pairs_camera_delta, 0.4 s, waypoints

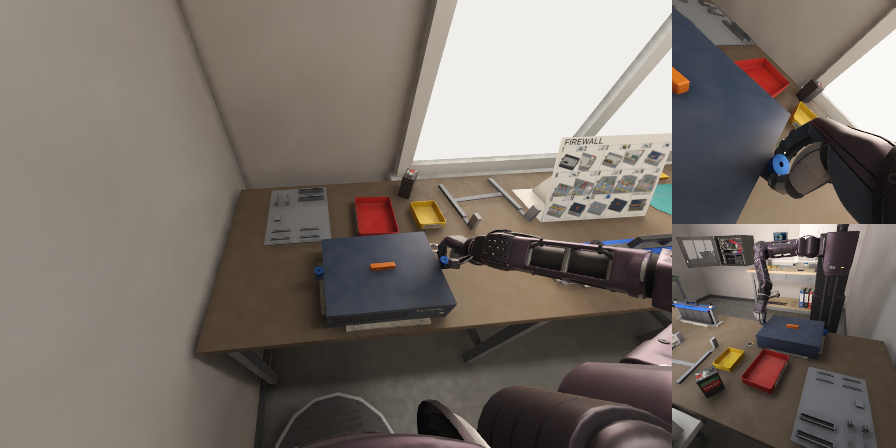R 307 102 651, 0 67 74, -8 -74 67, 20, tips 12 23 104, 20 55 105, 6 55 105, -8 34 55, -18 33 49. Base. Head -12 48. Camera 654, 0 -67 -74

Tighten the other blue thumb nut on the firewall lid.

position x=+0 y=-1 z=+0 rotation rx=+0.6 ry=+31.1 rz=+34.0 grip=-16 thumb thumb_x=+2 thumb_y=+15 thumb_z=-4 index index_x=-1 index_y=-7 index_z=-2 middle middle_x=-1 middle_y=-8 middle_z=-3 ring ring_x=+0 ring_y=+0 ring_z=-3 little little_x=+1 little_y=+0 little_z=-3 | base forward=+0 left=+0 turn_left=+0.0
